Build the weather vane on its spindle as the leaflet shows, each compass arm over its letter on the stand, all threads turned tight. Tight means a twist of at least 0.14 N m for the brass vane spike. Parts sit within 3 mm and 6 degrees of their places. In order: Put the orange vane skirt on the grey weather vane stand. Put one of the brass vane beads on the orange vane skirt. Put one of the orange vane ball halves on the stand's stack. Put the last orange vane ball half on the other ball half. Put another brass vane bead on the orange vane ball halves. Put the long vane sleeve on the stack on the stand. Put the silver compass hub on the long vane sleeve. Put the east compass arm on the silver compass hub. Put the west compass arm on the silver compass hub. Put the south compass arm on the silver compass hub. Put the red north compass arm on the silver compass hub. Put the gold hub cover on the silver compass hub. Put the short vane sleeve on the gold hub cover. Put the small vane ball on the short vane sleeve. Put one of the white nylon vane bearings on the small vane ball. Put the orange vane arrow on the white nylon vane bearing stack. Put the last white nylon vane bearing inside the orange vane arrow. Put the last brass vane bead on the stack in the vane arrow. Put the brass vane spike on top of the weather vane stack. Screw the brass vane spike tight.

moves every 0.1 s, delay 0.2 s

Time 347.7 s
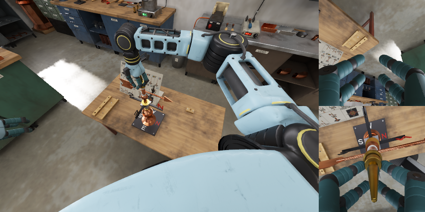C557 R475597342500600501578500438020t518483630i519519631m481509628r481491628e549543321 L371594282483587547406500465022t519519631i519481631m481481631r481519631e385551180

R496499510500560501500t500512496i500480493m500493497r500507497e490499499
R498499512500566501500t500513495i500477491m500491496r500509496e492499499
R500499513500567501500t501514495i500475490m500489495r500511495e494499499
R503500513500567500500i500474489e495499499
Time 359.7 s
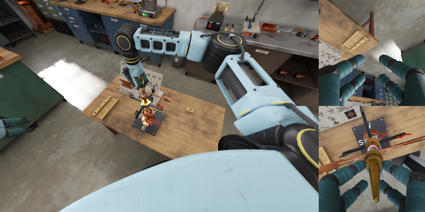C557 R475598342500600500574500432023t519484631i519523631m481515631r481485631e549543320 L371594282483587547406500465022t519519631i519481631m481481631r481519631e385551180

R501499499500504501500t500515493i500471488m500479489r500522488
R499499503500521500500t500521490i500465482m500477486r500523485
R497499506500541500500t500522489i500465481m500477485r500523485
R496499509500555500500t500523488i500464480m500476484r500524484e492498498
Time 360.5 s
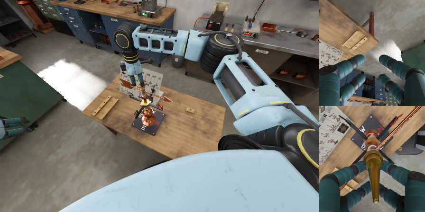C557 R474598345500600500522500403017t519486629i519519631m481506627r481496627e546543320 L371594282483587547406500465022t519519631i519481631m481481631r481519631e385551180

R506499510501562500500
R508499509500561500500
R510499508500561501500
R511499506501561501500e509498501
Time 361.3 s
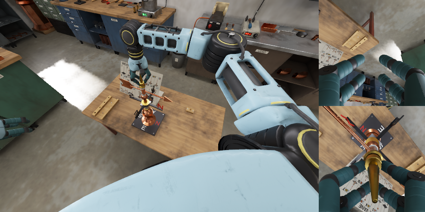C557 R478598351500600500403500474017t519485630i519519631m481506627r481496627e549542321 L371594282483587547406500465022t519519631i519481631m481481631r481519631e385551180

R508499499500536500500
R506499499500527500500
R505499499500525500500
R505499498500524500500
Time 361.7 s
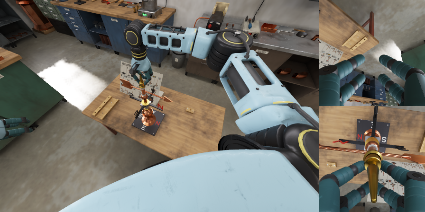C557 R481598351500600500406500535017t519485630i519518631m481506627r481496627e552542321 L371594282483587547406500465022t519519631i519481631m481481631r481519631e385551180

R505499498500523500500
R505499498500523500500
R505499497500523500500
R505499497500524500500
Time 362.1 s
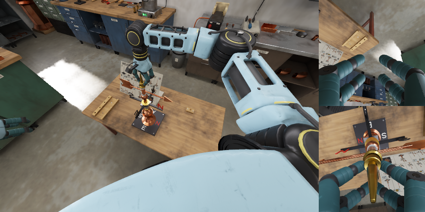C557 R483598350500600501421500562017t519484630i519518631m481506627r481496627e554542321 L371594282483587547406500465022t519519631i519481631m481481631r481519631e385551180

R505500497500523501500
R504500498500518501500e502496500
R503499498500513500500e502496499
R503499499500510500500
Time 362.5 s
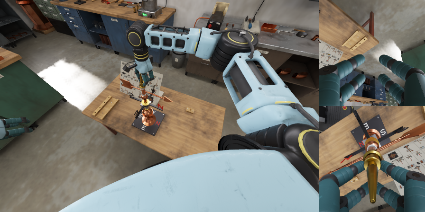C557 R484598349500600500442500581017t518484630i519518631m481506627r481496627e556542321 L371594282483587547406500465022t519519631i519481631m481481631r481519631e385551180

R503499499500509500500
R503499499500508500500
R502500500500499500500
R501500500
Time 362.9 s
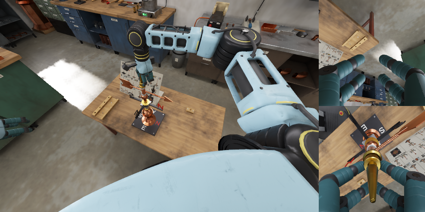C557 R484598348500600500454500589017t518484630i519518631m481506627r481496627e556541321 L371594282483587547406500465022t519519631i519481631m481481631r481519631e385551180

hold
hold
hold
R502499498500508500500
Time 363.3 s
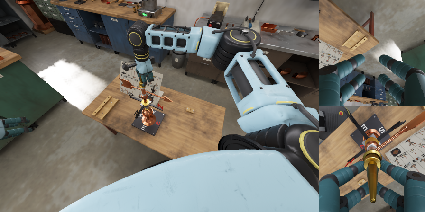C557 R484598348500600500453500588017t518484630i519518631m481506627r481496627e556541321 L371594282483587547406500465022t519519631i519481631m481481631r481519631e385551180

R503499497500516500500
R503500495500522500500
R503500495500524500500
R502500495500524501500
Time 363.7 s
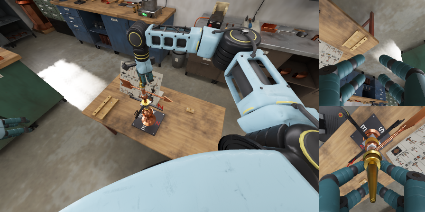C557 R484598347500600500463500593017t518484630i519518631m481506627r481496627e557541321 L371594282483587547406500465022t519519631i519481631m481481631r481519631e385551179

R502500495500524501500
R502500494500524500500e499497500
R500499494500524500500e497496500
R497499494500524500500e497497500
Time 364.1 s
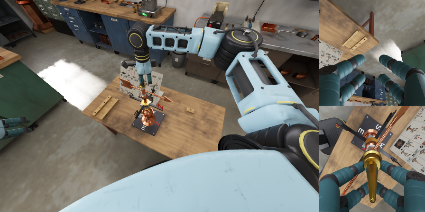C557 R485598346500600501488499599016t518485630i519517631m481506627r481496627e558541321 L371594282483587547406500465022t519519631i519481631m481481631r481519631e385551179

R496499495500524500500e498499500
R496499495500524500500e497499500
R496499495500523501500t501520490i499467480e498498500
R495499495500523501500
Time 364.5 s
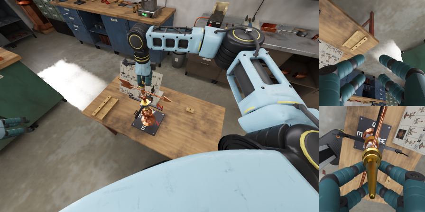C557 R485598344500600500518499598013t518486629i519516630m481506627r481496627e557540321 L371594282483587547406500465022t519519631i519481631m481481631r481519631e384551180

R493499496500523501500t502520490i499469480
R491499497500524500500i499472482
R490498497500524500500i499473483
R490499498501523501500t501519490i500472482
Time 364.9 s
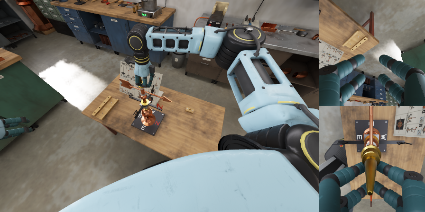C557 R484598343500600500545500589007t518488629i519511629m481506627r481496627e556540321 L370593282483587547406500465022t519519631i519481631m481481631r481519631e384551180

R489499499501523501500
R489499500501523501500
R488498501500524501500t502518491i500471482m500474484r500525484
R488498503500524501500e494494499
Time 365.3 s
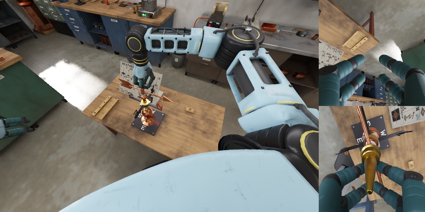C557 R483598341500600500569500573004t517490628i519511628m481506627r481496627e556540321 L370593282483587547406500465022t519519631i519481631m481481631r481519631e383551181

R488498505501523501500i500475484m500474483r500526483e494493499
R488498506501523501500i500476485m500475483r500526483e492496500
R488498507501523501500t502509496i500479488m500477486r500523486e492498500
R488499507501523501500t502504499i500481490m500480489r500520489
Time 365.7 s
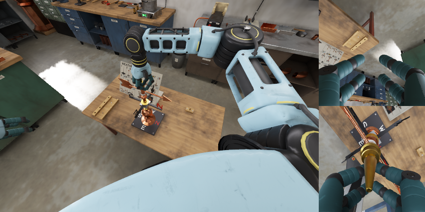C557 R482598340500600500587500549000t517497626i519506627m481505628r481496628e554539322 L370593282483587547406500465022t519519631i519481631m481481631r481519631e383551182

R488500507501523500500t502500501i500485493m500484493r500516492
R488500508501523500500t502497502i500488495m500489495r500512495
R488501509500522500500t502495503i500491496m500492497r500508497
R490501509500515501500t502492504i500495498m500494498r500506498
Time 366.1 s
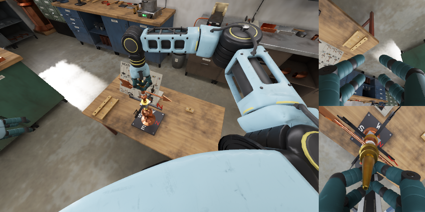C557 R480598340500600500598500522000t516501624i519509629m481506628r481495628e553539322 L370593283483586547406500465022t519519631i519481631m481481631r481519631e383551182

Rt503491505i500496499m500496499r500504499
Rt503489506i500497500m500497500r500503500
Ri500498500m500498500r500502500
Rm500498500
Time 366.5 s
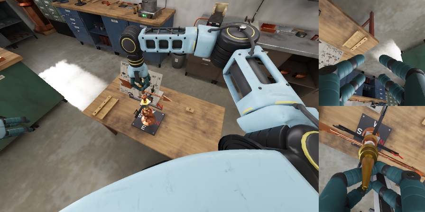C557 R479598340500600500600500501000t516503624i519510630m481507629r481494630e552539322 L370593283483586547406500465022t519519631i519481631m481481631r481519631e383551182

R498502504500500500500
hold
Rt502487506i500499500m500502500r500498500
Ri500498499r500497499
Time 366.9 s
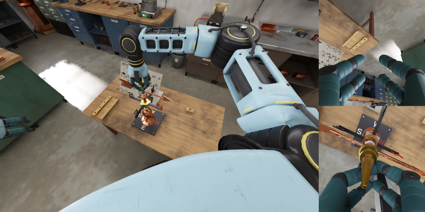C557 R479597339500600500600500500000t517503625i519511631m481508631r481494630e552539322 L371593283483587547406500465022t519519631i519481631m481481631r481519631e384551182

Rr500497500
R496502507t502485506i500499499m500503500r500496500
R494502510t502480506i500505499m500509500r500491501
R493502510t502475506i500509499m500513500r500486501
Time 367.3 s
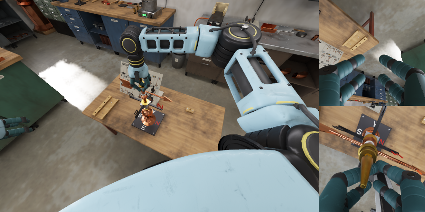C557 R480597339500600500600500499000t517502625i519513632m481509631r481491630e553538322 L371593282483587547406500465022t519519631i519481631m481481631r481519631e384551181

R494502510501497501500t502473507i500509500m500512501r500487501
R497501510501479501500t502469507i500507500m500508500
R500501511500455501500t503465507r500496500
R502501513500438500500t503462507m500502500e508501500
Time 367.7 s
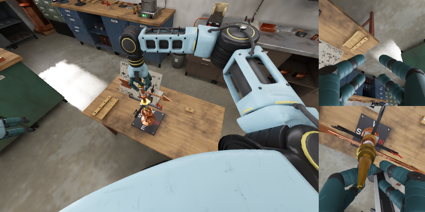C557 R479598340500600500600500501005t517499624i519521631m481521631r481479631e551539323 L370593283483586547406500465022t519519631i519481631m481481631r481519631e383551182

R502503515500431500500t504461506e507501500
R504506514500430499500t502481502
R508501510500431500500t500507500
R511498507500432500500t499516500
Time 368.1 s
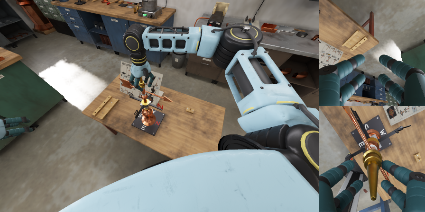C557 R482598342500600500574500567046t520461632i519523631m481523631r481477631e556539320 L371594282483587547406500465022t519519631i519481631m481481631r481519631e385551180

R510497507500432500500t499515500e499502500
R505498510500432500500e495500500
R499500513500432500500
R495501513501432500500
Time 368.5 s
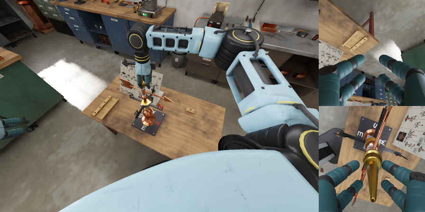C557 R485597345500600500498500600032t519475632i519523631m481523631r481477631e557541321 L371593282483587547406500465022t519519631i519481631m481481631r481519631e385551180

R493500511501432500500t500505500i500496500m500496500r500504500
R492499508501431500500t500506500i500495500m500495500r500505500e486503500
R493499505500433500500t500506500i500495500m500495500r500505500e486500499
R495499503500451500500t500506500i500495500m500495500r500505500
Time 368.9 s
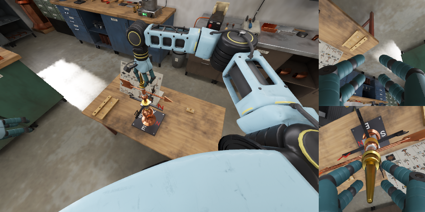C557 R483598349500600500424500565027t519478632i519522631m481522631r481478631e555542320 L371594282483587547406500465022t519519631i519481631m481481631r481519631e386551179

R497499501500474500500t500501499i500498500m500495500r500505500
R499500500t500504498i500494498m500496498r500505498
Rt500513494i500480491m500483492r500518492
Rt500520491i500472486m500476487r500525487
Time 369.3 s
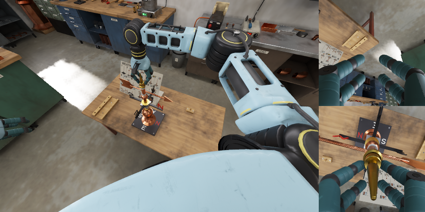C557 R480597351500600500401500516021t519482632i519519632m481516631r481484631e551542320 L371593282483587547406500465022t519519631i519481631m481481631r481519631e385551179

Rt500514495i500480492m500485494r500515493
Rt500511496i500484494m500495498r500504498
R502498498501503500500t500512496i500482493m500494498r500505498
R503499498500510500500
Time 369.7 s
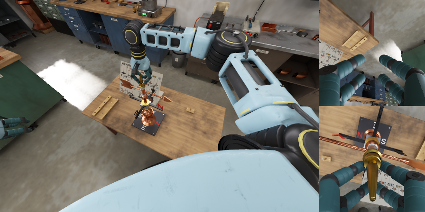C557 R480598351500600500401500516017t519484630i519517630m481506626r481495626e551542320 L371594282483587547406500465022t519519631i519481631m481481631r481519631e385551179

R505499497500517500500t500515494i500478490m500490495r500509495
R505499497500522500500t500512496i500482493m500494497r500506497
R505499496500523500500t501515494i500478490m500491495r500510495
R505499496500524500500t501517493i500474488m500487493r500513493
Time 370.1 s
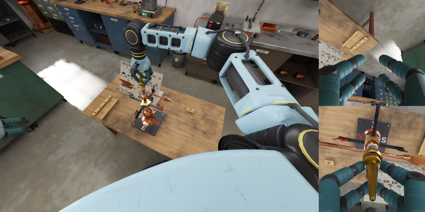C557 R481598351500600500404500529017t518484630i519517630m481506627r481494627e552542320 L371594282483587547406500465022t519519631i519481631m481481631r481519631e385551179

R505499495500524500500t501520491i500471485m500484491r500516491
R504499493500523501500t501521490i500468482m500481488r500519488
R502498492500523501500t501521489i499468481m500479486r500522486
R501498491500523500500i499468481m500479486
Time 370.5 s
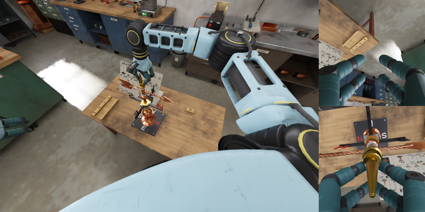C557 R483598350500600501417500555011t518487630i519515630m481505626r481495627e553542319 L371593281483587547406500465022t519519631i519481631m481481631r481519631e385551178

R500498490500523500500t501522489i500467480m500477485r500523485e500496500
R499498490500523500500
R497498488499523501500
R495497487499523501500t502511495i500478486m500477486r500523486
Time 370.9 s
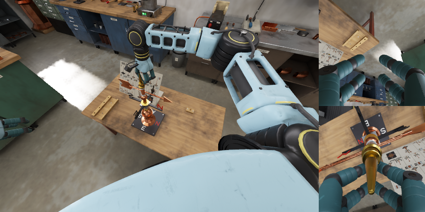C557 R484598349500600501436499577000t517496626i519507627m481505626r481495627e555542319 L371593281483587547406500465022t519519631i519481631m481481631r481519631e385551177

R494497487500522501500t502507497i500481489m500481489r500520489
R494497487500522500500t502504499i500484491m500484492r500516492
R493498487500522500500t502502500i500485493m500487494r500513494
R492498487500523500500t502498502i500490495m500492497r500508497
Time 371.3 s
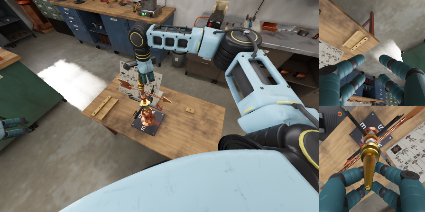C557 R485598348500600501460499592000t517500625i519507629m481505627r481495627e556541319 L371593281483587547406500465022t519519631i519481631m481481631r481519631e384551177

R491498487500522500500t502494503i500493497m500495499r500505499
R491499487500522500500t501486506i500503501m500506503r500493503e497498500
R490499488500522500500t501483507m500506503e496498500
R490499488500520500500t502480507e496498500
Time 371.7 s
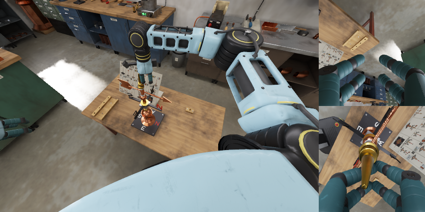C557 R485598346500600501488499599000t516501625i519511630m481506628r481494629e556541319 L370593281483587547406500465022t519519631i519481631m481481631r481519631e383551178

R489500489500513501500t503478508r500497501
Rt504475508
Rt505473508
Rt505470508
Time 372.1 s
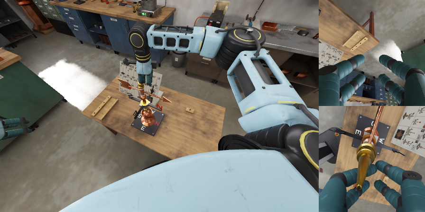C557 R485597345500600501511499599000t515500626i519513631m481512631r481488631e556540319 L370593281483587547406500465022t519519631i519481631m481481631r481519631e383551178

Rt505469508
R495499496500500499500t505467508
R494499495t506465508
Rt506465507
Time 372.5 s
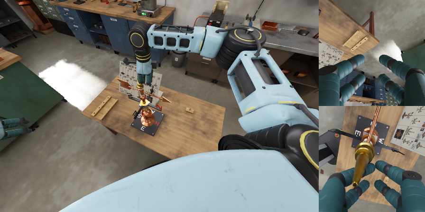C557 R485597346499600501512499599000t517497627i519513631m481512631r481488631e556540319 L370593281483587547406500465022t519519631i519481631m481481631r481519631e383551177

Rt506467505
R491501490500498500500t506467505
R496499496500500500500t505467505
hold
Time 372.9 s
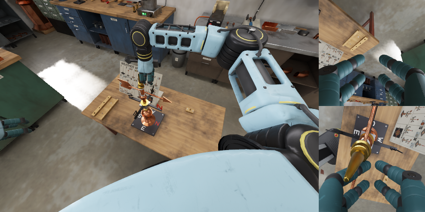C558 R487597347500600501514499599006t520490630i519513631m481512631r481488631e557540319 L370593281483587546406500465022t519519631i519481631m481481631r481519631e383551177

Rt505469503
Rt503472502
R493500491t502473502
Rt501475503
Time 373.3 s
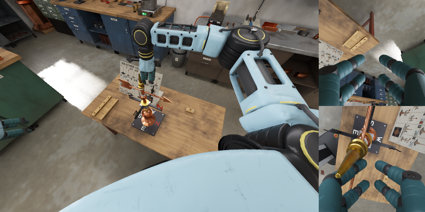C557 R489596348500600501515499599012t521485632i519513631m481512631r481488631e559540319 L370593281483587547406500465022t519519631i519481631m481481631r481519631e384551177

hold
R495499495501499499500t501487499i500505500m500506500r500495500
Rt497507497i500511500m500512500r500488500
Rt496515497
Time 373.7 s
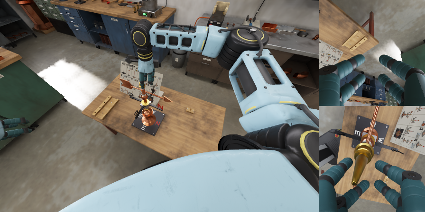C557 R488596347500600501514499599036t523461635i519513631m481512631r481488631e560540321 L371594281483587547406500465022t519519631i519481631m481481631r481519631e386551179

Rt496516497r500492500
hold
Rt499505499
Rt500504499
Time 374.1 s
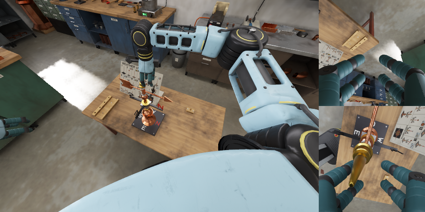C557 R488597348500600501513499599034t519472632i519523631m481523631r481477631e560540320 L371594282483587547406500465022t519519631i519481631m481481631r481519631e385551179

Rt500503500
Rt501503500
hold
hold
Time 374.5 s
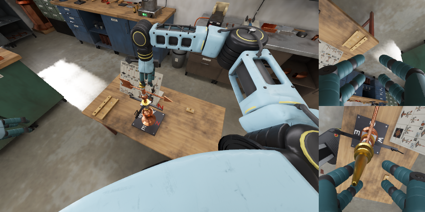C557 R488597348501600502513498599031t518476631i519524631m481524631r481477631e560540321 L371594282483587547406500465022t519519631i519481631m481481631r481519631e385551180

hold
R497501494499497501500t500501499i500502500m500501500r500498500
R494502489498495501500
R493502488498494501500t500500499i500501500
R495501490499493501500t500499500m500501500
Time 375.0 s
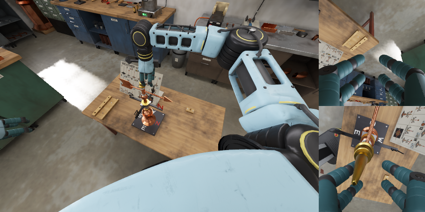C557 R488597347500600501512499599031t519477631i519524631m481524631r481476631e560540321 L371594282483587547406500465022t519519631i519481631m481481631r481519631e385551180

R496501495500488501500t500498500
R495501499500483500500
R493501502500479500500
R492501502500479500500
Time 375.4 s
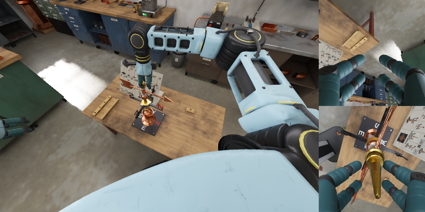C557 R485598344499600500502500600032t519476631i519525631m481525631r481475631e559541320 L371594282483587547406500465022t519519631i519481631m481481631r481519631e386551179

R495500501500486500500
R498500500501493501500
hold
hold
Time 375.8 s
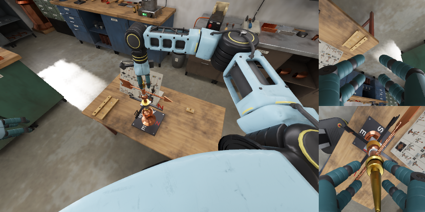C557 R482598345500600499479501598034t519475631i519525631m481525631r481475631e556542321 L371594282483587547406500465022t519519631i519481631m481481631r481519631e385551179

R502499499500500500500
hold
hold
R503499501
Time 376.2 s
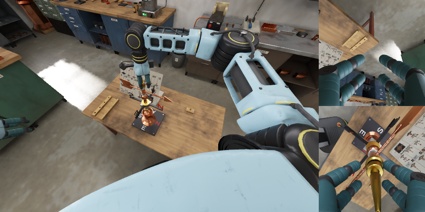C557 R482598345499600500477500597033t519475631i519525631m481525631r481475631e556542321 L371594282483587547406500465022t519519631i519481631m481481631r481519631e385551179

R506498503
R507498504500500499500
R506498503
R504499501
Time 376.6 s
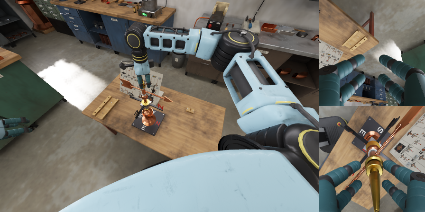C557 R483598345499600500477500597033t519475631i519525631m481525631r481475631e556542321 L371594282483587547406500465022t519519631i519481631m481481631r481519631e386551179

hold
hold
hold
hold
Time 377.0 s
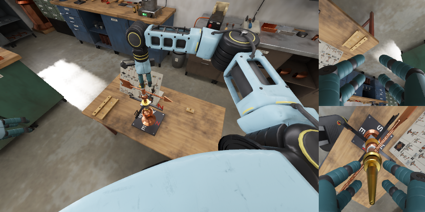C557 R484597346500600500477500597033t519475631i519525631m481525631r481475631e556542321 L371594282483587547406500465022t519519631i519481631m481481631r481519631e385551179

hold
R503499499
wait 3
Rt500505500i500494500m500494500r500506500
Rt500511500i500488500m500488500r500512500
Rt500511500i500488500m500488500r500512500
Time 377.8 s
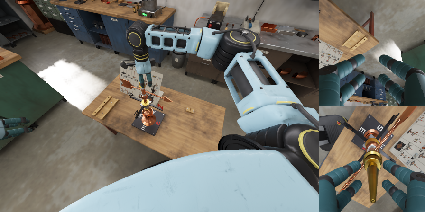C557 R484597346500600500477500597033t519475631i519525631m481525631r481475631e557542321 L371594282483587547406500465022t519519631i519481631m481481631r481519631e385551179

Rt500501500i500496499m500496499r500504499
Rt500506496i500485493m500488494r500512494
Rt500516492i500471485m500477487r500523487
Rt500522488i500464478m500470481r500530481
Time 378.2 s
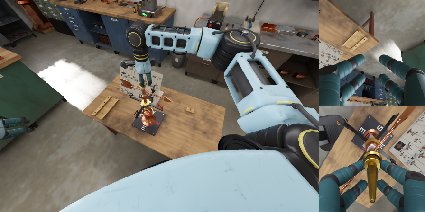C557 R484597346500600500477500597021t519482631i519519632m481515631r481485631e557542321 L371594282483587547406500465022t519519631i519481631m481481631r481519631e385551179

Rt500521490i500466480m500478486r500522486
Rt500523490i500464479m500478487r500522487
Rr500521487
Rt500522490
hold
R502499499500501500500
